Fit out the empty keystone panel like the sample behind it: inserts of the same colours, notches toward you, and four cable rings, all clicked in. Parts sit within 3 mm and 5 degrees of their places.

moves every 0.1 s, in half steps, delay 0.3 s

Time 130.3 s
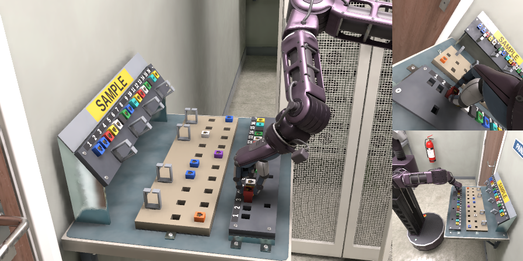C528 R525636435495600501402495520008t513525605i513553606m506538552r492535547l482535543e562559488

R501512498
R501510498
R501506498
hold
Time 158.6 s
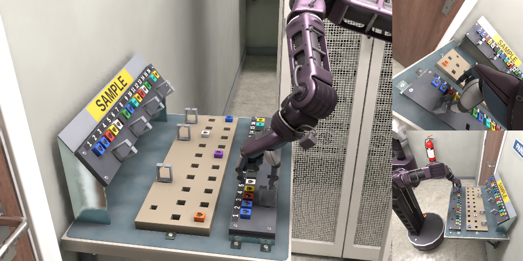C528 R528628432500600500402500520029t513511605i513568606m506536562r492534553l482533547e563550485

R500530500t500505500l500500501
R500528500502500501500t500505500l501500502
hold
Rt501506501
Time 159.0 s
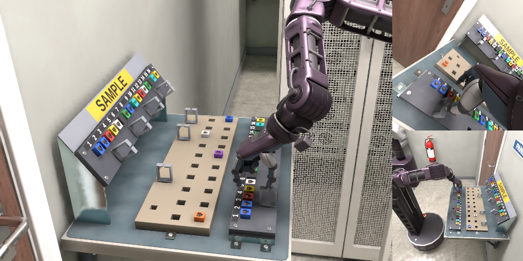C528 R527629432501600499402501520031t512508604i513568606m506536562r492534555l482533548e563552486

R500524500
R500510500t501507501
R499496502t501503501
R489490505t501506500i500495499
R479486508t500509499i500490499m500500498r500500498l500500498
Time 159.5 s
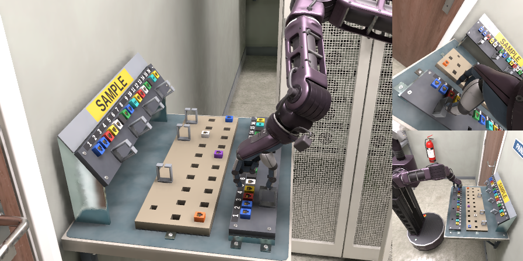C528 R527629432502600499402502520031t512509604i513568606m506536562r492534555l482533550e563552486

R464488519t501512498i501487498m500500497e504492507
R448494528t500497500i500503500m500500501r500500501l500500501e505494511
R428498538i499507501l500500501
R415500545r500500501
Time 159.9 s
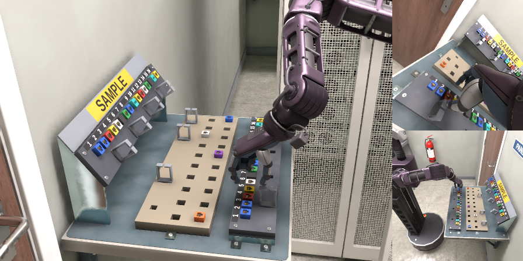C528 R525628433501600500402501520022t513515604i513563605m506536562r492534555l482533550e563551487

R410498549
R410498549e494520500
R410498549e493524496
R413498546e489544497
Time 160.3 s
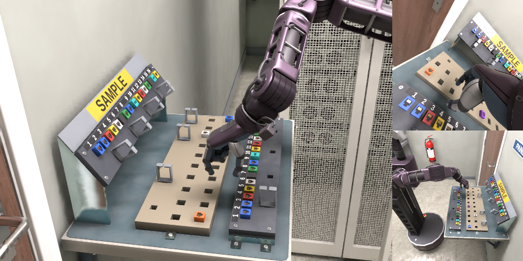C528 R510627441501600500402501520025t513514604i513565606m506536562r492533556l482533550e564552489

R424502539
R440504532
R460504520
R476504511
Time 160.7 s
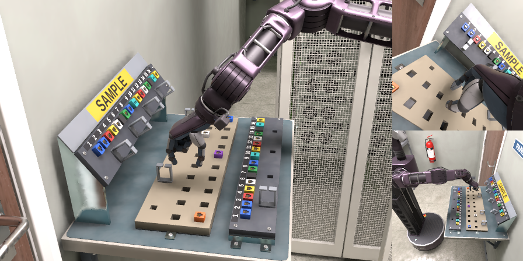C528 R491627452501600500402501520026t513512604i512566606m506536563r492533555l482533550e562559489

R488504503
R498502499
hold
hold
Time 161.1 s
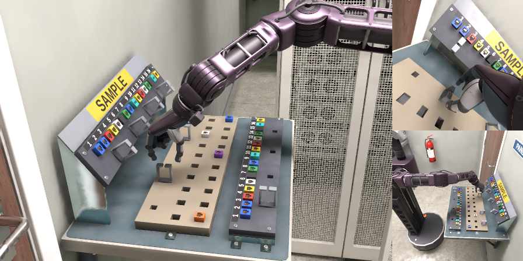C528 R481628457501600500402501520026t513512604i512566606m506536563r492533555l482533550e560565486

R501514498
R501528498
R501528498
R501516498
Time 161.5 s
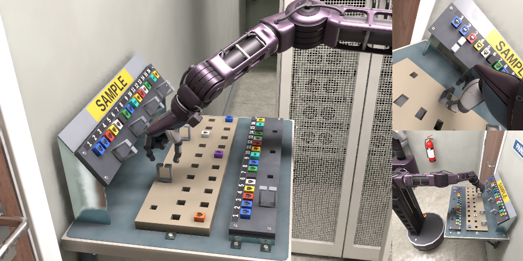C528 R481628457500600500402500520026t513512604i512566606m506536563r492533555l482533550e560565486

hold
R503502497
hold
R502500499t500506500i500494500
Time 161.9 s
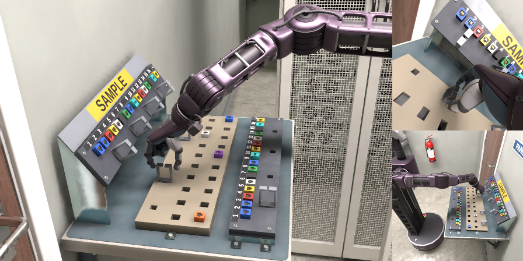C528 R480633457500600500402500520026t513512604i512566606m506536563r492533555l482533550e560568486

hold
Ri500493500
Rt500504500i500493499
Rt500503500i501495499
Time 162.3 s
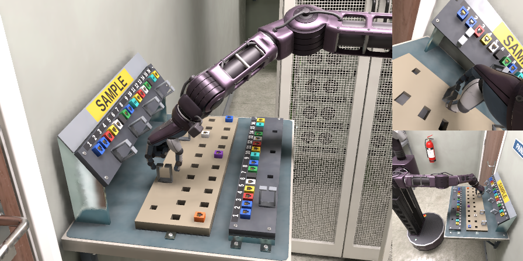C528 R481634457500600500402500520025t513513604i512565606m506536563r492533555l482533550e560569486

Rt500508499i501491498m500500498r500501499l500500499
Rt501513497i502488497m500500497r500500497l500500498
hold
R501494498t501513497i502487497m500500497r500500498l501500498
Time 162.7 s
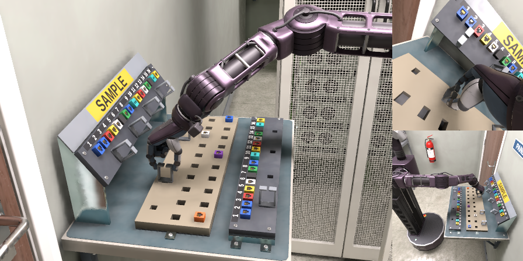C528 R481634457500600500402500520019t513517605i512560606m506536563r492533555l482533550e560569486

R501488498m500500497r500500498l501501498
R501478498r500500498
R501468498m500500497r500500498l500500498
R512460497
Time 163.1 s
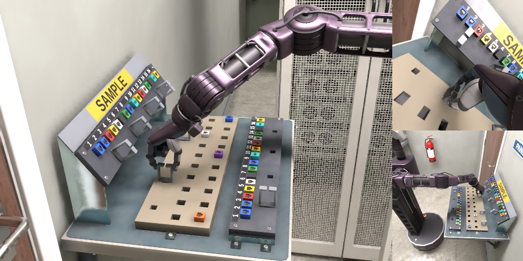C528 R481633457500600500402500520017t513518604i513560605m506536559r492534552l482533548e560569486

R526456497m500500497r500500498l500500498
R553464497e521452536
R585480498e531450551
R607494496m500501499r500501499l500501499e538458558
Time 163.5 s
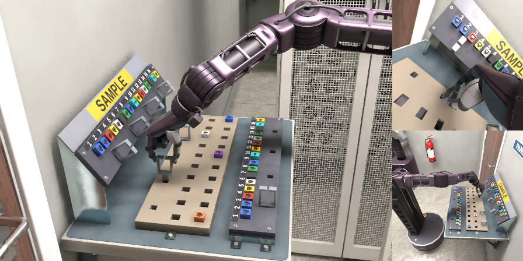C528 R481627457500600500402500520017t513518604i513559605m506536556r492534550l482533545e560565487

R615498496e539468557
R615500496e538476552
R613500494m500501499r499501499l500501499e536478544
R615500494
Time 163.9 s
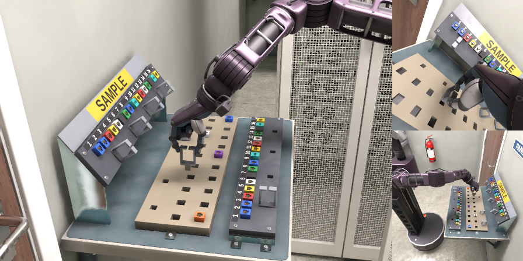C528 R497623457499600500402499520018t513518604i513559605m506537554r492534549l482534544e566556497

R617500495
R605504495
R586512496r500501499e513502517
R557520496e504506507
